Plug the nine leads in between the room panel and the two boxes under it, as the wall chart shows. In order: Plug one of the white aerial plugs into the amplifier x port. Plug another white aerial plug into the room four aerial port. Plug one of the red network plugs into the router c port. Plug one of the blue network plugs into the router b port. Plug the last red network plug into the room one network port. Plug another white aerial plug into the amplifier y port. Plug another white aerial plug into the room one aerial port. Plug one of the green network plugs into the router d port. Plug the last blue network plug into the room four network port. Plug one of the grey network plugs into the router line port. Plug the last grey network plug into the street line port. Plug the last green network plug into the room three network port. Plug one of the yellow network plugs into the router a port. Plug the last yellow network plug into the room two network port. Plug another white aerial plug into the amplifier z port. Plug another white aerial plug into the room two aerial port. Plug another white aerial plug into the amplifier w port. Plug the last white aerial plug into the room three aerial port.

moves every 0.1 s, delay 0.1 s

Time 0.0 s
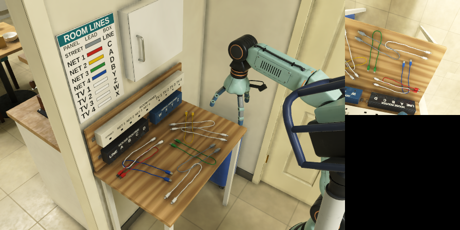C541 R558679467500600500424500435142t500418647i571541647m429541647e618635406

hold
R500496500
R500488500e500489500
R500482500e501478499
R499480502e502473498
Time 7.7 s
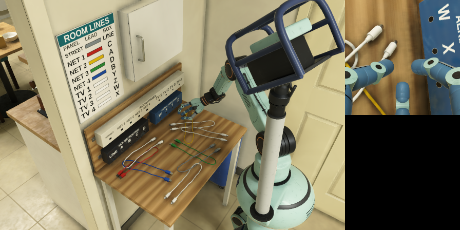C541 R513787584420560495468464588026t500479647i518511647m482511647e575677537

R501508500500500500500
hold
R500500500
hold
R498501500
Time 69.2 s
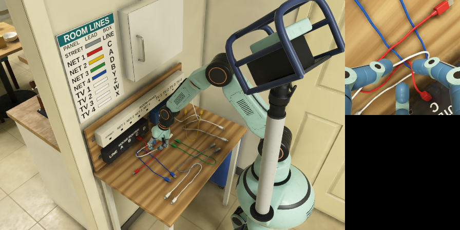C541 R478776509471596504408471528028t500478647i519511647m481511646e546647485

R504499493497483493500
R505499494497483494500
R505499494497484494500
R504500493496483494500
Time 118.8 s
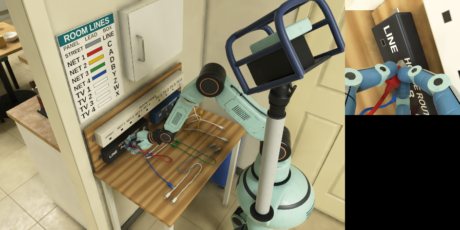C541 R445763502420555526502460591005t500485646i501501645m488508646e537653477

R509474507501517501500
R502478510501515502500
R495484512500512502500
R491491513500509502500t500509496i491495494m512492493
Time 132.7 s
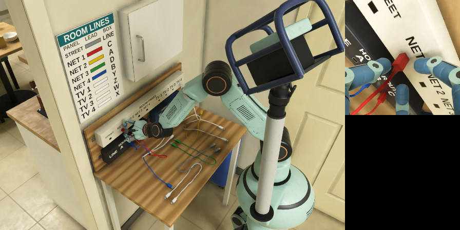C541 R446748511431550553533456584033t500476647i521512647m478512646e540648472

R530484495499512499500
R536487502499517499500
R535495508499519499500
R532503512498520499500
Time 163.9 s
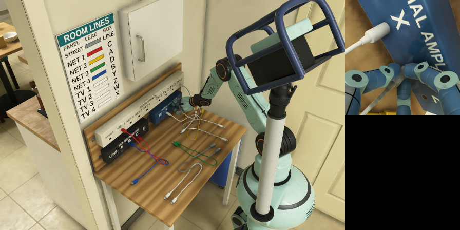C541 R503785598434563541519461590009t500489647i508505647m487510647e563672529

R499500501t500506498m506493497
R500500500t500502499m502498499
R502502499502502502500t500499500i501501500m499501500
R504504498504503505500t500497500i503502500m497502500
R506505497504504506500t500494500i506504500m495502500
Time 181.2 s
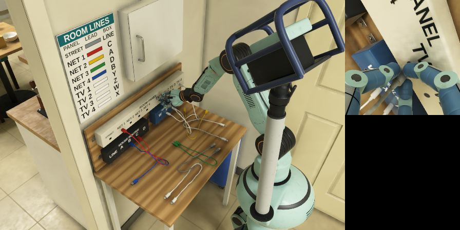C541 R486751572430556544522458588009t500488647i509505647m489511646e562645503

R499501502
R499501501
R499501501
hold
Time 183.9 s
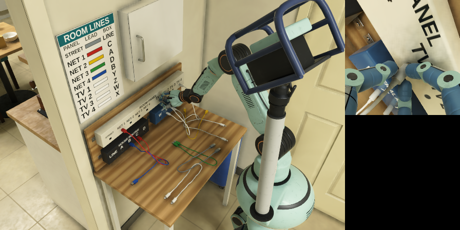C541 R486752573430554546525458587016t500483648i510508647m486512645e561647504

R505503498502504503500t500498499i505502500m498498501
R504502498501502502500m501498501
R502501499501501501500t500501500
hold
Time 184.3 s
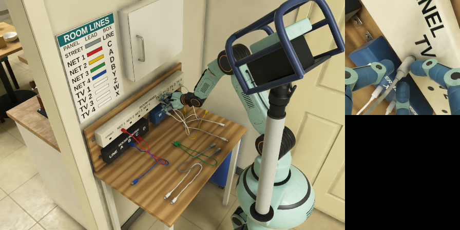C541 R488753572430550551531457585024t500480647i516510647m482511647e561647504

Rm501499500
hold
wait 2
R500500499t500505500i496497500m504497500
hold
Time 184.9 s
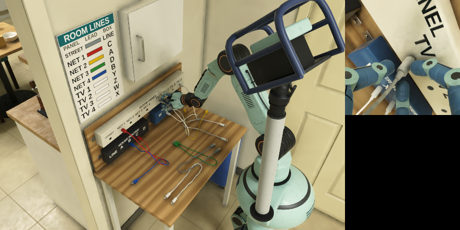C541 R488753572430550551531457585023t500480647i516510647m483510647e561647504

Rt500505500i496497500m504497500
Rt500505500i496497500m505497500
R500499500t500505500i496497500m505498500
R499498501t500505500i495497500m505498500
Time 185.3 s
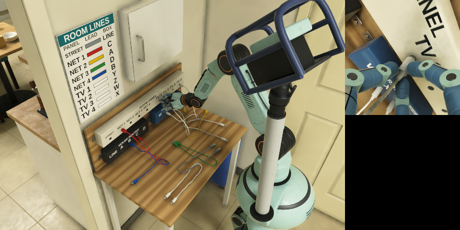C541 R488753571430550551531457585011t500487647i512507647m488506647e561647504

R498498502t500501499i499499499m502499499
R497497503t500507496i492496495m508495495
R495498504i493496495
R494499504t500508497m509496496
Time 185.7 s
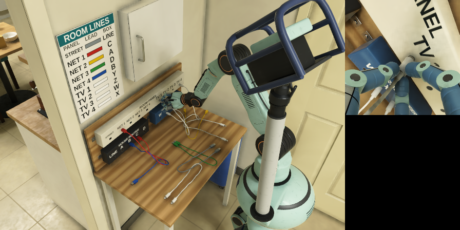C541 R488752572430550551531457585008t500488647i510506646m490505647e561647504

R493499505i494496497
R492499506
R492498506
R493498506
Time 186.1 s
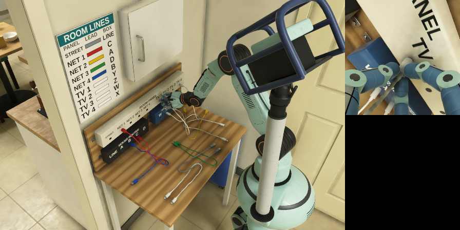C541 R487752572430551551531457585007t500488647i509505646m489505647e560647504

R494497504
R495497504
R496498503t500508496i496497498m510496495
R498499502
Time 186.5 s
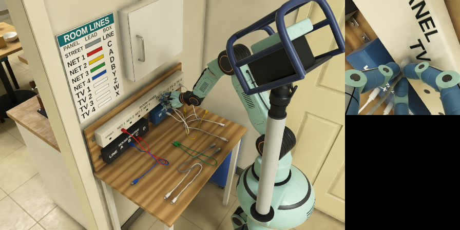C541 R487752573431551551530457585007t500487647i509505646m489504647e560647504

R500500501
R501500499
hold
hold
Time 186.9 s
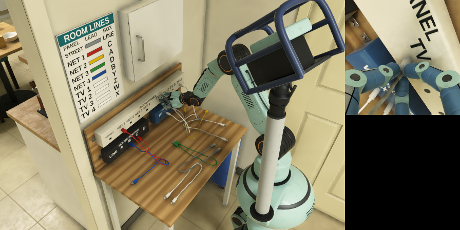C541 R487752572430550551531457585007t500488647i509505646m490505647e561647504

Rt500506498i496497498m507496497
R500500501t500502499i499499499m502499499
Rt500499500i501501500m499501500
Rt500497500i503502500m497502500
Rt500495500i504503500m496503500
R500499500t500487499i511506500m488507499
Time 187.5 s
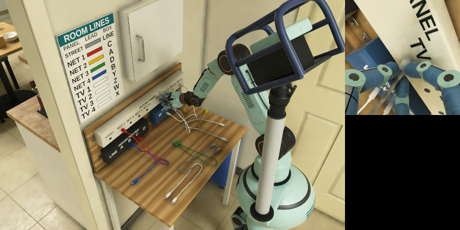C541 R487752572430550551531457585011t500486647i511507646m488506647e561647504

R503496497t500487499m490506499
R507493494t500493500m493504500
R513489489499500499500
R517487484497500497500
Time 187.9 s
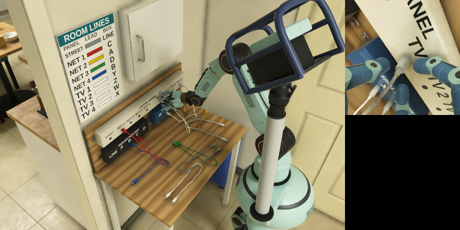C541 R489750571430550551531457585034t500474647i521512646m479512646e562645502

R522485475495501495500t500501500
R526487467494502493500
R524499462493501492500
R522512462491501491500
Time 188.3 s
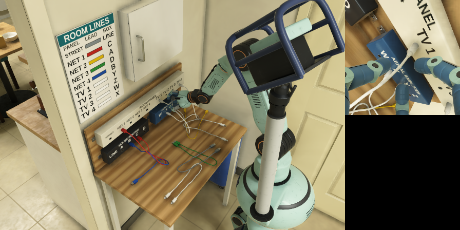C541 R500744559435559548529460587034t500475647i521512647m478512647e570636493

R518525467490502490500
R515534471490502489500
R512539476490502489500
R511542478491502490500
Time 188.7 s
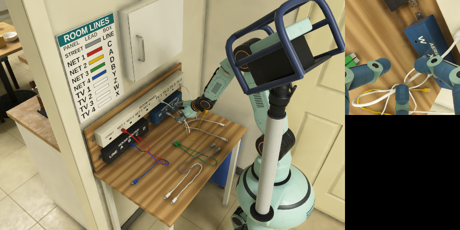C541 R508758543448576539526470592034t500475647i522512647m478512647e570634489

R509544482491502491500
R507543485492501492500
R506539490494501494500
R503531494496501496500
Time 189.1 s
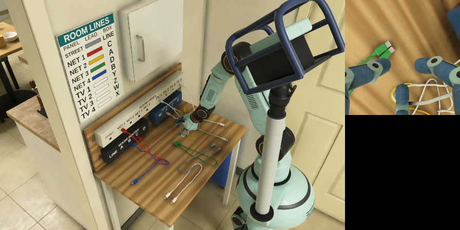C541 R512777537458585532525477594034t500475647i522512647m478512647e560642495

R501523497
R501517498
R501509499
R500502500
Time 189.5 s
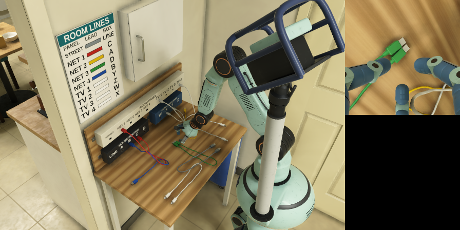C541 R512785535460586530525479594034t500475647i522512647m478512647e556647499

hold
hold
R494507497499501497500t500501500i499500500m502500500
R488515493498501495500t500505498i495497498m506497498
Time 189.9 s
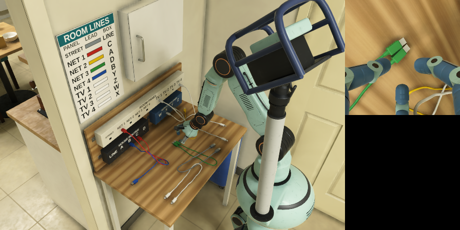C541 R512785535460587530525479594034t500475647i521512647m478512647e556647499

R485518491499501494500t500501500i499500500m501500500
R486517491499501495500t500504499i495497498m505497498
R491516494499501497500t500499501i501500501m499501501
R497514498
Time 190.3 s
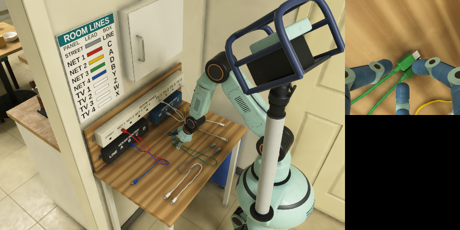C541 R507793532468590529525479594026t500479646i518511645m482511646e548652498

R500511500m498501501
R500508500
R500506500
R500504500
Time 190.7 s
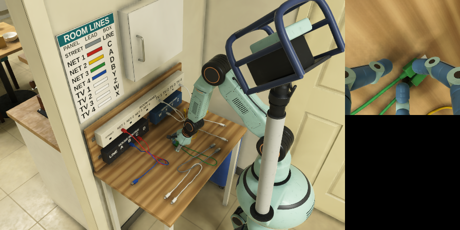C541 R506797532468590529525479594029t500478647i519511646m481511647e545656500

hold
hold
R501501502t500494500i505503500m495503500
R502502503t500482500i515509500m485509500
R503501504i515509500m485509500
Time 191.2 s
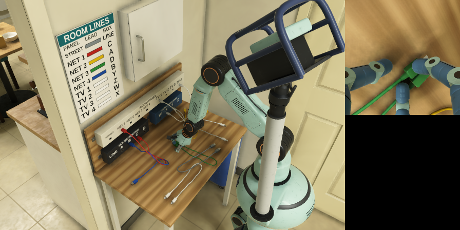C541 R506798532468590529525479594033t500475646i521512647m479512647e544657501

R502500506t500483500m487507500
R499501508t500487500m489505500
R495501510t500489500m491504500
R493501512t500492501m492503500
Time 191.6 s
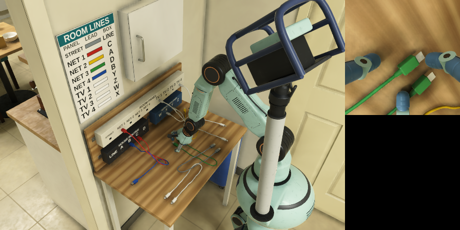C541 R507798535468590529525479594064t500459646i535520647m467519646e546657502

R493502513t500496501i499499500m498501501
R496502511t500507500i492496498m508495499
R498502508t500517498i482490495m520489496
R499502506t500526494i473485489m529484489
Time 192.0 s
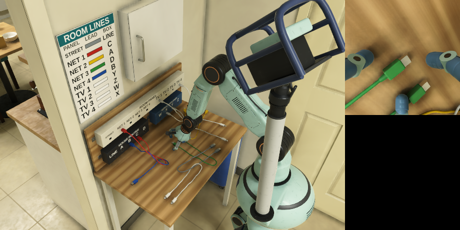C541 R505798539468590528525479595063t500457646i531518646m466519646e546658504

R499500506t500499501i507504502m495504502
R498499506m486509504
R498498505m481511506
R499495503m490506502
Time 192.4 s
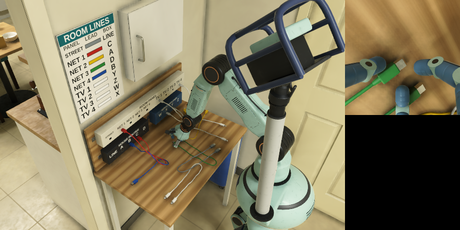C541 R504798542468590529525479594048t500465646i526515645m474515645e546659504

R501491499
R506488494500500501500m498501500
R510486490501500503500
R513484489501500504500
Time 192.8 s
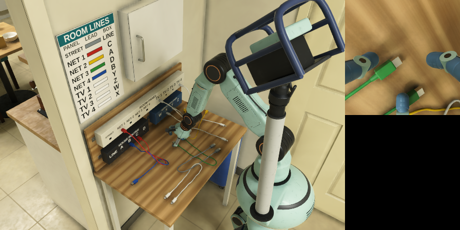C541 R505794541468590529525479594065t500460647i535520647m465521647e548656503

R513484489500500504500
R513485488500500503500m501500500
R512486489501500503500
R508491493
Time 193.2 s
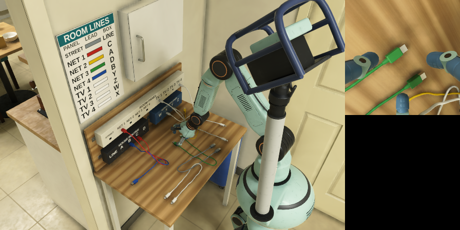C541 R510787536463588530527479594066t500460647i535520647m464521647e553649500

hold
hold
hold
hold
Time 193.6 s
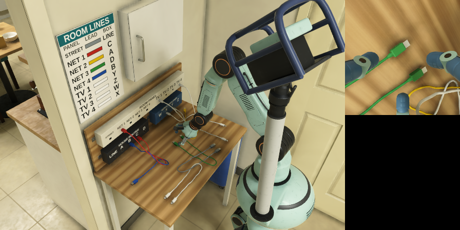C541 R512785535461587530527479594065t500460647i535520647m465521647e555647498

hold
hold
Rt500501500i498499500m501499500
Rt500512500i489493500m510494500
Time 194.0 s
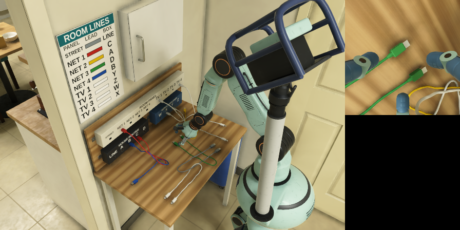C541 R512785535461587530527479594065t500460647i535520647m465521647e555647498

hold
Rt500512500i489493500m510494500
Ri494497500m510494500
Rt500505500i494497500m504497500
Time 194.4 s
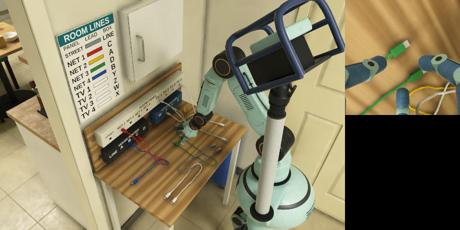C541 R512785535461587530527479594043t500471647i525514647m474515647e555647498

Rt500505500m505497500
Rt500504499i494497498m504497498
Rt500510496i487492494m512493494
R497504501502500503500t500501500i499500500m501499500
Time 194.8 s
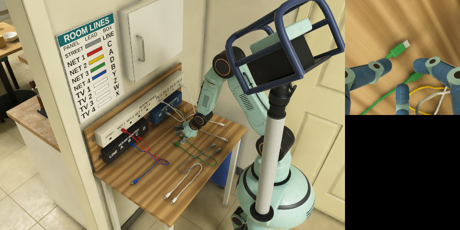C541 R512785535461587530527479594030t500477647i519511647m480512647e555647498

R493510502507501508500i503501501
R492514502510502511500m495503503
R492514502511502511500
R491514502511502511500
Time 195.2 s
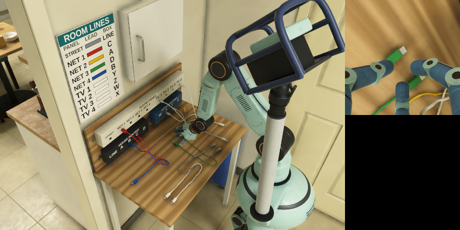C541 R509788536454580538531474592026t500479646i518510646m482510646e550652501

R491514503511503512500
R493514503508502509500
R495514503
R497512503
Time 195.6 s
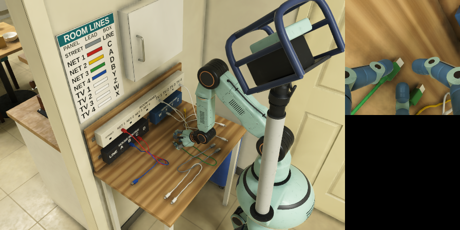C541 R506794537444566550538467586027t500478647i519511646m481511646e541665505

R498510502
R499508501
R500504500
R500503500
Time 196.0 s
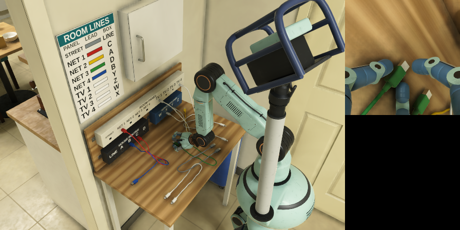C541 R504798538443565551538466586027t500478647i519511646m482511646e538670507

Rt500499500m498500501
hold
R501502500m497499501
Rt500499501i499500500m498498501
Rt500503501i496498501m502497501
Ri496498500
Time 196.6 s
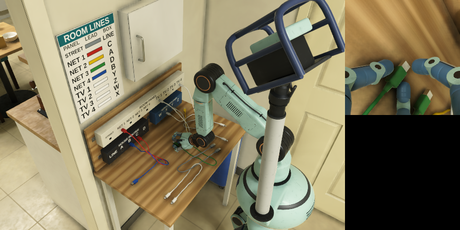C541 R504799538443565551538466586026t500479646i519511646m483511646e538671507

Rt500504500i496498500m503496500
Rt500505500i495497500m504496500
Rt500505500i495497500m504496500
Rt500499500i495497500m499499500
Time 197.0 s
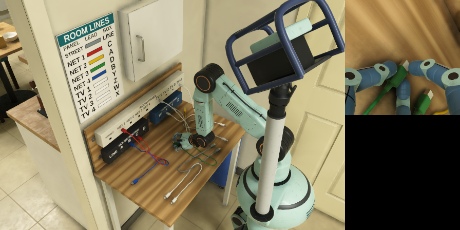C541 R505799538443565551538466586015t500484647i513507647m487509647e538671507

Ri495497500
Ri495497500m499499499
Ri495497500
Ri495497499
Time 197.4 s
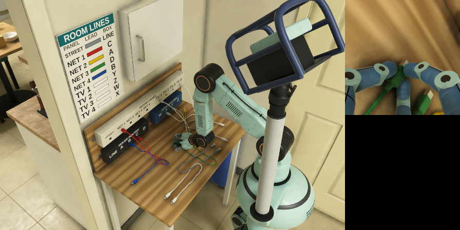C541 R505799538443565551538466586012t500483646i508504647m487509647e538671507

Rt500502499i496498497m503496498
Rt500506497i492496494m509493495
Rt500511495i488493491m514491492
Rm513492493
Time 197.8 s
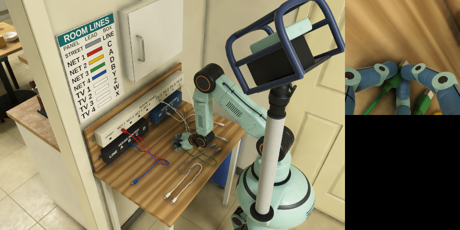C541 R505799538443565551538466586009t500484646i506503646m488508646e538671507

R499499500t500506498i493496496m508495496
R499497500m507494496
R499495500
R499493500
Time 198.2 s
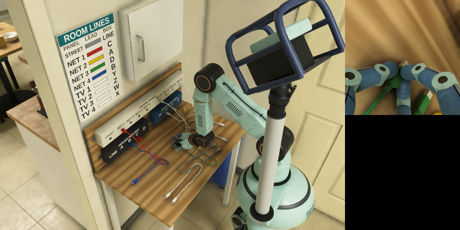C541 R504798538444565551538466586008t500484646i506503646m489508646e539670507

R500490501
R500487501
R500490500
hold
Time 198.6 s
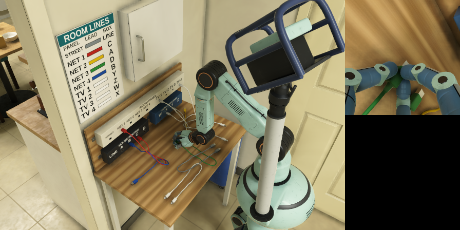C541 R504794538443565551538466586008t500484646i506503646m489508646e540666505

R500499500
R500500500
hold
hold
R500495500t500507497i494496496
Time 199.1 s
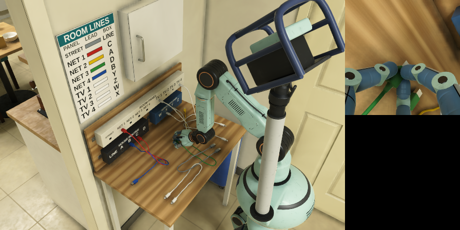C541 R504793538443565551538466586008t500484646i506503646m489508646e541665505

R499487500
R495478500500499500500
R488472500500498500500
R476478500500496500500
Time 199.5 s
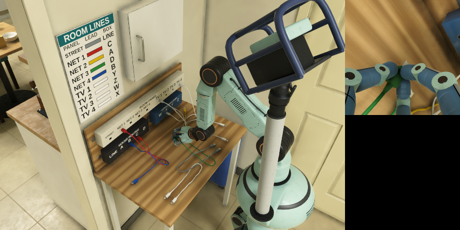C541 R503786538443565550537466586008t500484646i506503646m489508646e544660503

R461490500500495500500
R453499500500495500500
R450502501501495500500
R456503504501495500500t500508496i493495495m508493495
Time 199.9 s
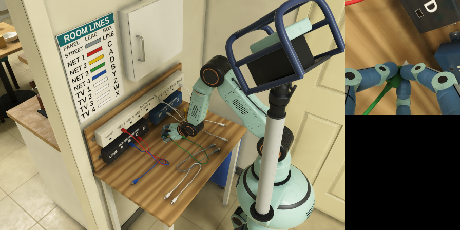C541 R483783538439565546531465589008t500484646i506503646m489508646e541658497

R464503507500496500500t500510495i491494494m509492494
R473503509t500511495i490494494m510491494
R481503509500498500500i490494493
R487502507t500509496i492495495m508492495
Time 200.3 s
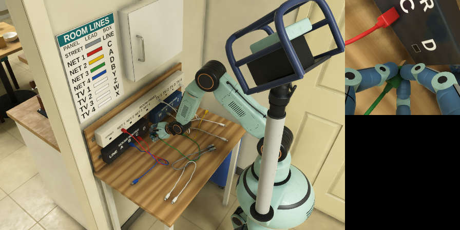C541 R471784541438565544527465590008t500485646i505503646m489508646e538662497

R492501505t500507497i495496496m506493496
R496501503
R499500501
hold
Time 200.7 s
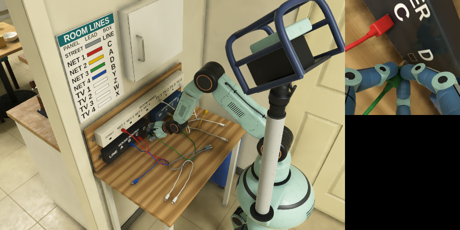C541 R468785543437565543526465590008t500485646i506503646m488508646e537664498

hold
hold
R497499502501501499500
R494498503
R493499503
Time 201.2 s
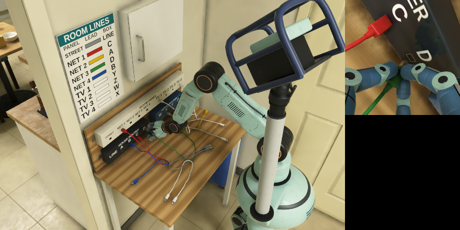C541 R467784544438565544527464589008t500485646i506503646m488508646e537664498

R496500503
R498501503
R499501503
R498501502
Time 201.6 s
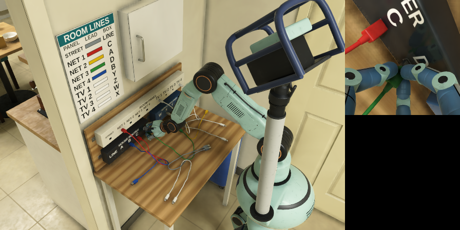C541 R465784545438565544527464589008t500485646i506503646m488508646e537665498

R497501502
R497500502
R497500502t500508496i496496497m507493496
Rt500509496i494496497m508493496
